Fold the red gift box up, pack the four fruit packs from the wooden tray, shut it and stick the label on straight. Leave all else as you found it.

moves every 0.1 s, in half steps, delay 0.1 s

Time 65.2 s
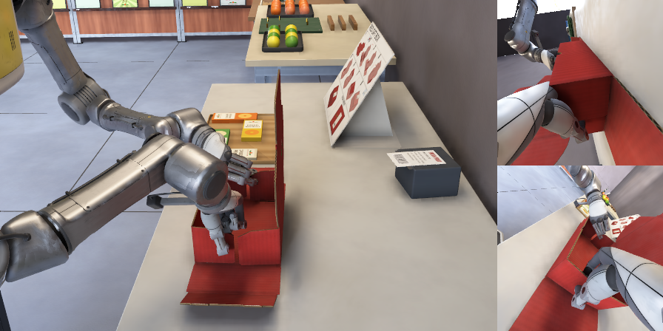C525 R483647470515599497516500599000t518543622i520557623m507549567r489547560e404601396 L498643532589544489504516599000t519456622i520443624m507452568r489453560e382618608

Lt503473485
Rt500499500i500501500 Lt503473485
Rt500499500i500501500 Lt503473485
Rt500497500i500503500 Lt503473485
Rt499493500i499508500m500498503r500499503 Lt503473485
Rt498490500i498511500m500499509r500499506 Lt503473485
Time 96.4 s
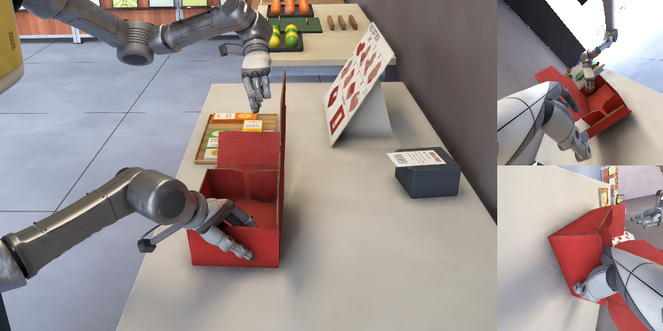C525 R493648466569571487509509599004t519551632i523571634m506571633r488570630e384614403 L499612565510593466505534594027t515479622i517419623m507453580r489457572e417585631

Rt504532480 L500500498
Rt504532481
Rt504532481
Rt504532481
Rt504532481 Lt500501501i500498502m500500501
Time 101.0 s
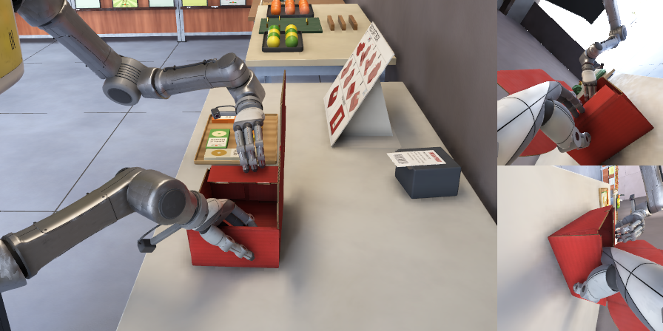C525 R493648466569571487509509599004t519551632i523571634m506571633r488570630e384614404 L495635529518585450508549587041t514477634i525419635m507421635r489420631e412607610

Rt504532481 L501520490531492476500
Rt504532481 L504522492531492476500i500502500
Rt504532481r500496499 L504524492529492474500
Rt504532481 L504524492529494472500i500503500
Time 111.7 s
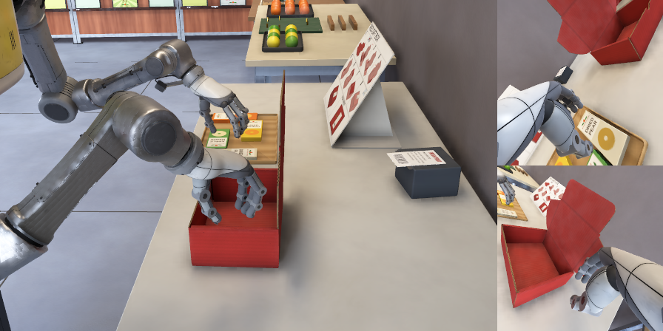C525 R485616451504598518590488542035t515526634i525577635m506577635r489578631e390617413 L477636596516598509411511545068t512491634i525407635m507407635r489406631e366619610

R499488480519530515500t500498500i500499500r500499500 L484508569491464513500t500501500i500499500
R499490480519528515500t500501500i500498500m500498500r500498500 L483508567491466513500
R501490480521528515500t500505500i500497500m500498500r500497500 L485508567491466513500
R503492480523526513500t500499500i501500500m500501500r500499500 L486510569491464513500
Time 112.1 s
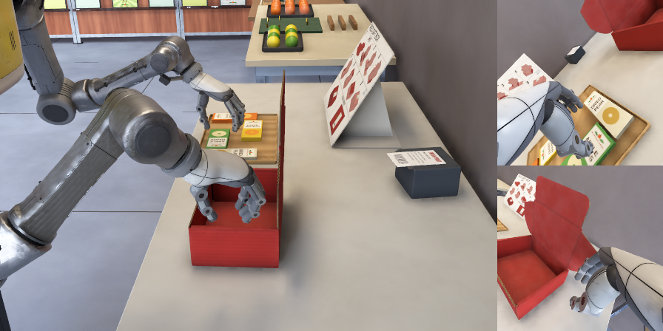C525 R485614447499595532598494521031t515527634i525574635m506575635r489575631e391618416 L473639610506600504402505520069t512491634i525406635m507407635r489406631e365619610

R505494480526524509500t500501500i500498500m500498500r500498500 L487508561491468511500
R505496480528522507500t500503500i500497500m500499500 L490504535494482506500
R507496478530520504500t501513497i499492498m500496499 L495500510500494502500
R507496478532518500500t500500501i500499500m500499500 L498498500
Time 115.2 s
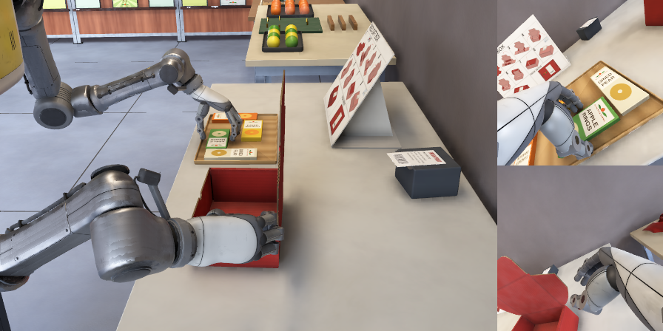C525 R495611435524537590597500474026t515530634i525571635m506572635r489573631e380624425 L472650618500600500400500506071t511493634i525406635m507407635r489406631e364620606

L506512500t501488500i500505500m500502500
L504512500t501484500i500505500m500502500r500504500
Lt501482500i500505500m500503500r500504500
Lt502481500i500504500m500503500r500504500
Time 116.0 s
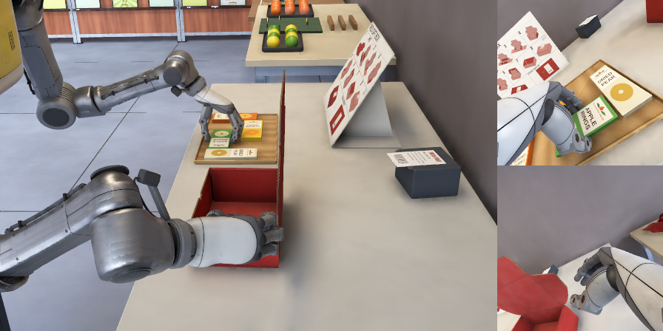C525 R495612435524537590597501474026t515530634i525571635m506572635r489573631e381624425 L473652618499600500400499506055t513483634i525413635m507412635r489412631e365621606

Lt500488498i499510499m500505499r500503500
L498494500t500488499
L498484500t500488499
L498456500t500487498i500508499m500503499
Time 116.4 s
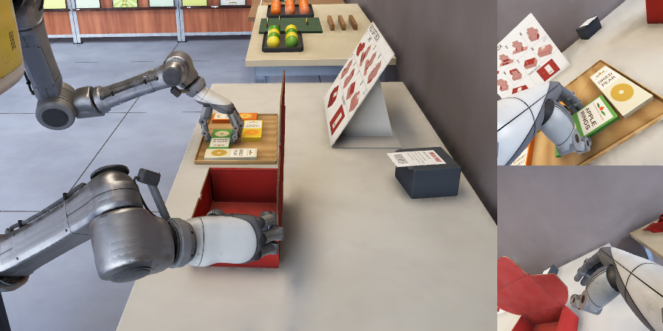C525 R495612435524537590597501474026t515530634i525571635m506572635r489573631e380624425 L473652618500600500400500506054t513484634i525415635m507414635r489414632e365620606

L500420496t500486498m500502500
R496498498 L507404488t500487498
L517410475t500487498
L528424460t500487498
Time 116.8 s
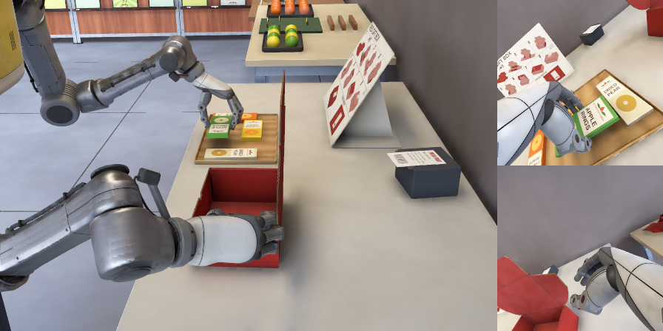C525 R495611435524537590597500474026t515530634i525571635m506572635r489573631e380624425 L474637616501600500400501506054t513484634i525415635m507413635r489414632e370618610

L537440446t500487498m500503499
L545458434t500487498
L554474421t500487498
L559484411t500487499e578506454
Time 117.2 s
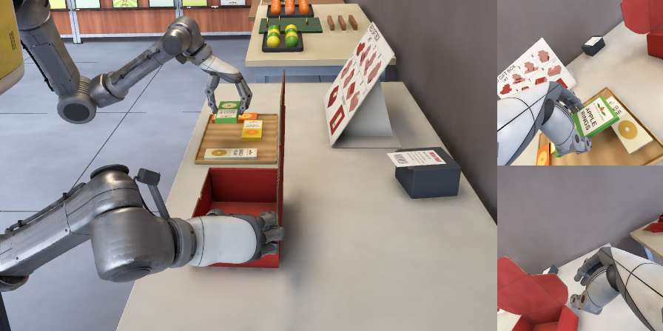C525 R495611435524537590597501474026t515530634i525571635m506572635r489573631e380624425 L482626605500600500400500506054t513484634i525415635m507414635r489414632e384618607

L559490407500502500500t500487499e575504446
L549494401t500487499
L533494398t500487498
L514496393500502500500t499487498
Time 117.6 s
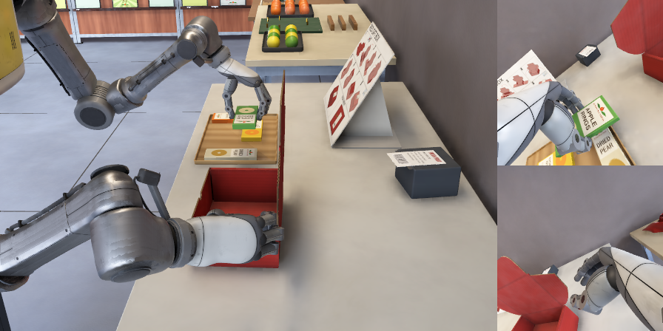C525 R495612435524538590597501474026t515530634i525571635m506572635r489573631e380624425 L494625585500600500400500506054t513484634i525415635m507414635r489414632e396619596

L498498388t499487498
L490500384498502498500t499487499
L488500384t499487499e512506453
L490500384500502500500t499487498e521498475
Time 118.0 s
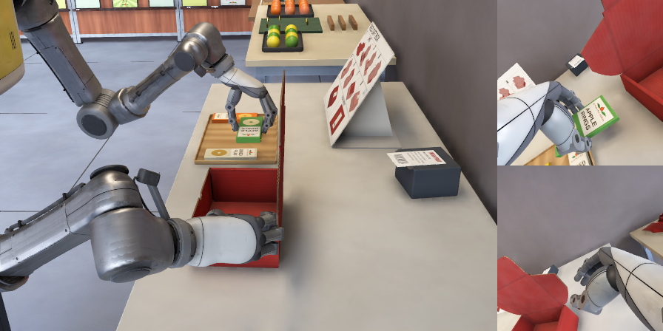C525 R495612435524537590597501474026t515530634i525571635m506572635r489573631e380624425 L494625559500600500400500507054t513484634i525415635m507414635r489414632e399622584

L492500386500502500500t499487498e532490490
L492500386t499487498e535490478
L492498386t499487498e541488476
L492498384t499487498e549482477
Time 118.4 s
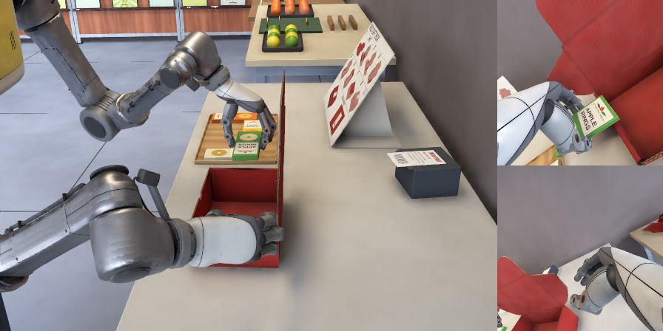C525 R495612435524537590597501474026t515530634i525571635m506572635r489573631e380624425 L493625538500600501400500508054t513484634i525415635m507414635r489414632e406620580

L494496384t499487498e561472487
L494498384498502500500t499487498e563470479
L494500386t499487498e567466472
L493510398t499487498e561466477
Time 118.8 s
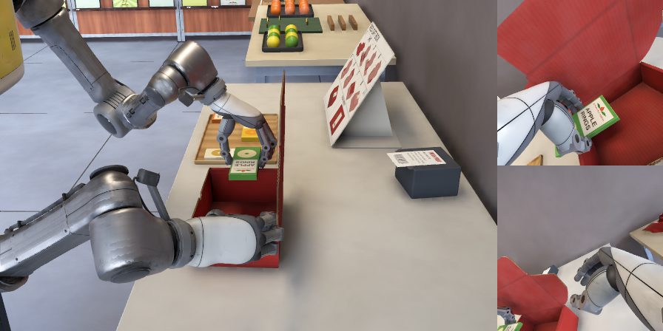C525 R495612435524537590597501474026t515530634i525571635m506572635r489573631e380624425 L492625514500600501400500508054t513484634i525415635m507414635r489414632e418614576

L494530418t499487499e543474484
L495534448t499487499e524486491
L497520478t499487498e510494495
Lt499487498
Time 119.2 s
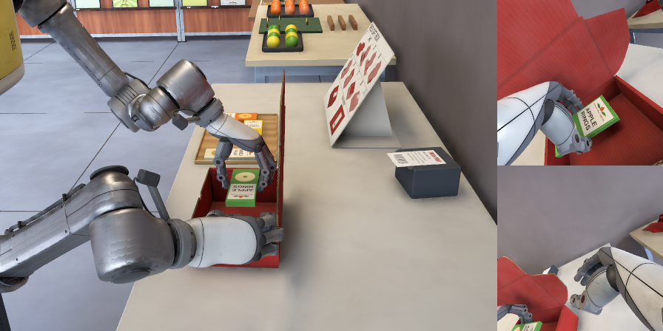C525 R495612435524537590597501474026t515530634i525571635m506572635r489573631e380624425 L491630499500600501400500508054t513484634i525415635m507414635r489414632e425610573

Lt499487498
Lt499487498
Lt499487498
Lt499487498m500502500
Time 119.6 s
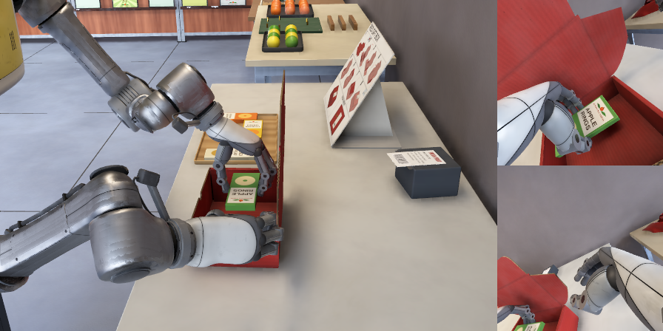C525 R495612435524537590597501474026t515530634i525571635m506572635r489573631e380624425 L491630499500600500400500509054t513484634i525415635m507414635r489414632e424611573

L498498504t498487498
Lt498487498
Lt498487498
Lt498487498
Lt498487498
L498504502t498487498
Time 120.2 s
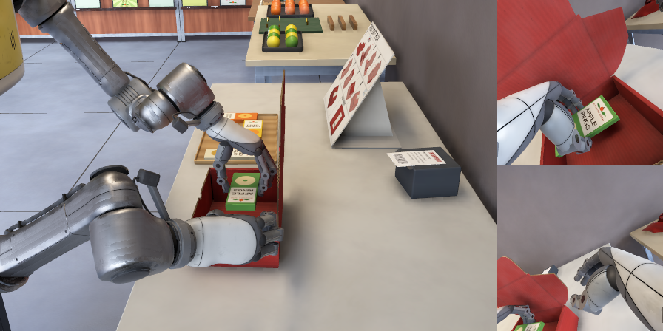C525 R495612435524537590597501474026t515530634i525571635m506572635r489573631e380624425 L491631499500600500400500509054t513484634i525415635m507413635r489414632e424611574

L498536502t498487498
L498570502t498487498
L498590502t498487498
L498588502t498487498e476514507
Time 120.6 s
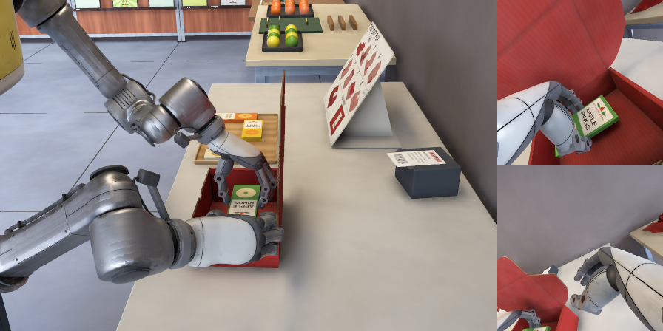C525 R495612435524537590597501474026t515530634i525571635m506572635r489573631e380624425 L491642499500600500400500509054t513484634i525415635m507413635r489414632e420613574

L496566502t498487498e484508507
L498538502t498490499i499506500
L498516502t499497500i500502500m500501500r500501500
Lt500501500i500499500m500499500r500499500
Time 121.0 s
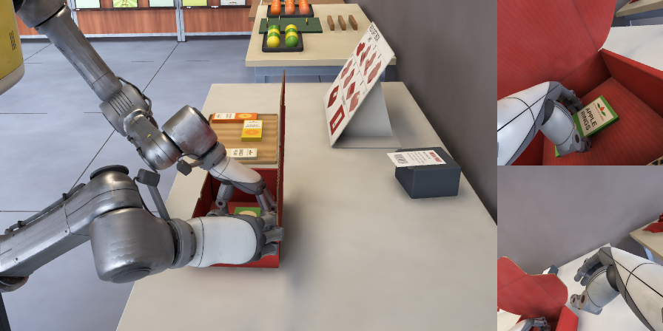C525 R495612435524537590597501474026t515530634i525571635m506572635r489573631e380624425 L491652499500600500400500509055t513485634i525414636m507413635r489414632e418614575

hold
L498502502t500501500i500499500m500499500r500499500
Lt500501500i500499500m500498500r500498500
Lt500503500i500497500m500496500r500497500
Lt499506500i500493500m500492500r500494500
Lt499507500i500493500m500492500
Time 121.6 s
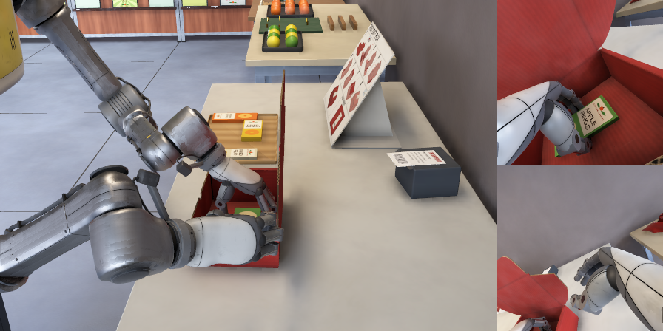C525 R495612435524537590597501474026t515530634i525571635m506572635r489573631e380624425 L491652499500600500400500509059t513487634i525412635m507411635r489410632e418614575

Lt499507500i500494500m500493500
hold
Lm499497501
L498500502t500499500m499499501
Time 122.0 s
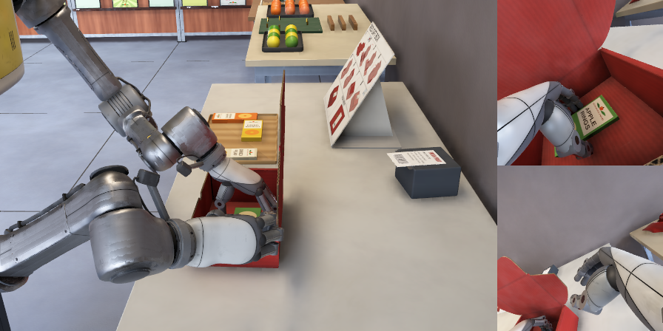C525 R495612435524537590597501474026t515530634i525571635m506572635r489573631e380624425 L491652499501600500400501509073t511494634i525405635m507405635r489407632e418615575

L498498502t500495500i500502500m500501500
L498496502t501490500i499505500m500503500
L498484502t501486500i499508500m500504500
L498464502t500488499i499507500m500504500
L498432502t499495500i500503500m500502500
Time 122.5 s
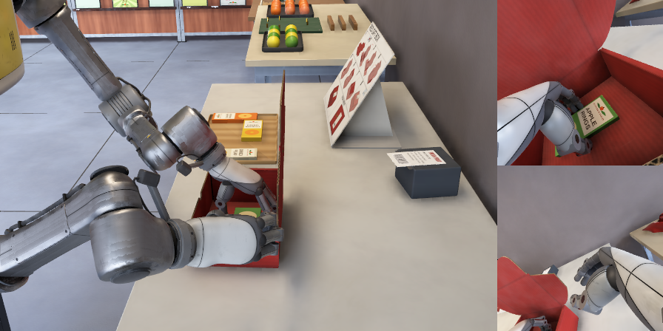C525 R495612435524537590597501474026t515530634i525571635m506572635r489573631e380624425 L491650499500600500400500509057t513483634i524411635m506408635r489406632e418614575

L498408502t499504500i500499500m500501500r500502500
L497402510500504500500t498512500i501494500m500498500r500499500e534478504
L493414522502510502500t498511500m500497500r500499500
L490432543502516500500
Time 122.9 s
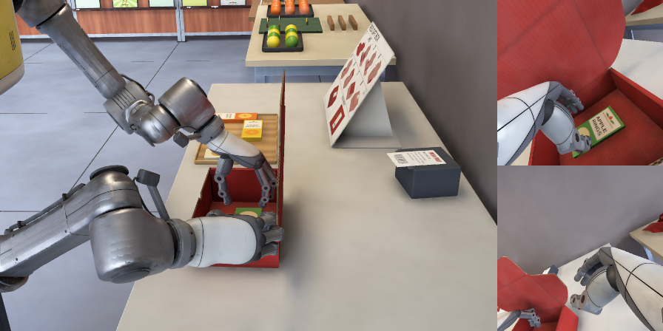C525 R495612435524537590597501474026t515530634i525571635m506572635r489573631e380624425 L491633501501600500401501510062t512487634i525409635m506408635r489407632e423611577

L487452559500522500500
L482472575500530502500
L480486587500534502500
L479494595500538500500e474474620
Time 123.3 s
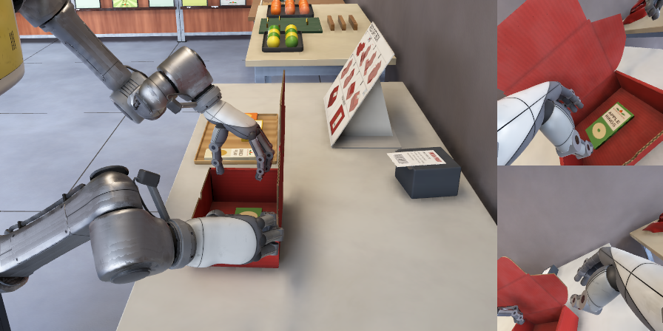C525 R495612435524537590597501474026t515530634i525571635m506572635r489573631e380624425 L488625513500600500404500528068t512491634i525407635m506406635r489406632e421608593

L479498597500538500500
L479498597500538500500
L479498595500538502500
L479498595500538502500
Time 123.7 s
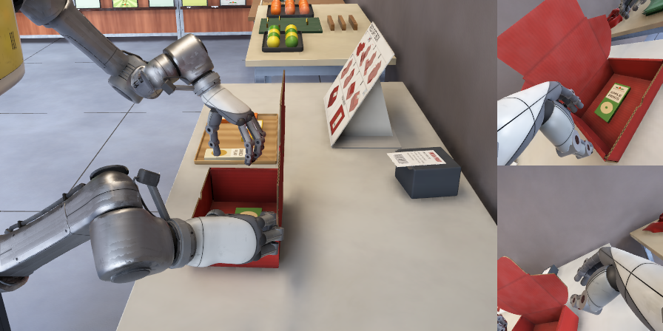C525 R495612435524537590597501474026t515530634i525571635m506572635r489573631e380624425 L484625532501600500415501552068t512491634i525407635m506406635r489406632e414601617

L481498593498538502500
L483500591498538502500
L485500587500538500500
L488498583500538500500
